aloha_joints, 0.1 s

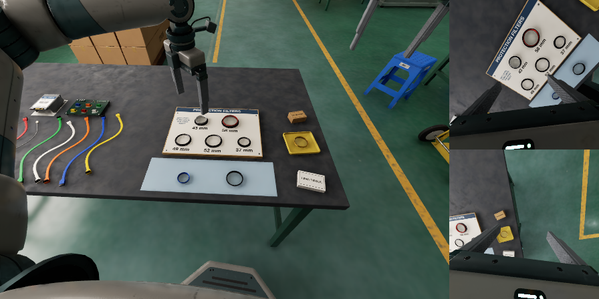R joints 114 30 -106 52 -72 101 -148, 749 -341 1096, 0 0 -100, -20 -98 0, 128. L joints 101 37 -94 98 99 -91 -160, 621 193 957, 0 0 -100, -66 -75 0, 128. Torso joints 619. Camera 131 11 1338, 62 9 -78, 15 -99 0
[1.771, 0.649, -1.641, 1.717, 1.734, -1.594, -2.794, 1.00, 1.997, 0.530, -1.842, 0.913, -1.251, 1.755, -2.580, 1.00, 0.619]

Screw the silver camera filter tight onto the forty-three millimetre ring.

done
